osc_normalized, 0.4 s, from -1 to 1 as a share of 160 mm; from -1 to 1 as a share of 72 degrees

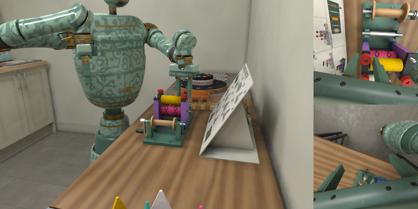R 363 -330 260, 0 0 -100, -90 43 0, 110. L 558 -15 169, 0 0 -100, -94 -34 0, 34. Base. Camera 1169 -742 424, -69 65 -30, 69 72 -3

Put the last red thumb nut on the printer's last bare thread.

[0.000, 0.000, 0.000, 0.000, 0.000, 0.000, -1.00, -0.003, -0.004, 0.278, 0.000, 0.000, 0.000, 0.38, 0.000, 0.000, 0.000]
